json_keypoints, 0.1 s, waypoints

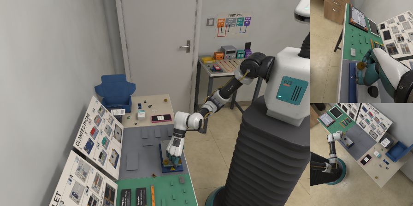R 405 -307 48, -1 0 -100, 92 39 -1, 19, tips 17 23 106, 17 71 108, 7 44 74, -10 40 66, -21 39 60. Base. Camera 926 110 839, -57 -62 -54, -72 70 -4
{"arm": {"points": [405.7, -306.9, 168.5, 386.8, -315.0, 48.6, 423.2, -299.8, 48.3], "thumb": [16.8, 22.8, 106.4], "index": [16.8, 70.7, 107.6], "middle": [6.6, 43.7, 73.7], "ring": [-9.9, 39.8, 66.2], "little": [-21.5, 39.4, 59.5]}, "base": [0.0, 0.0, 0.000]}

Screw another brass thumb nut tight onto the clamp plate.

{"arm": {"points": [406.9, -306.3, 170.1, 396.2, -315.9, 50.1, 416.9, -296.1, 50.1], "thumb": [17.8, 31.8, 106.4], "index": [18.3, 61.7, 107.6], "middle": [6.7, 43.5, 73.2], "ring": [-10.0, 39.8, 65.5], "little": [-21.0, 38.5, 58.8]}, "base": [0.0, -0.2, 0.000]}
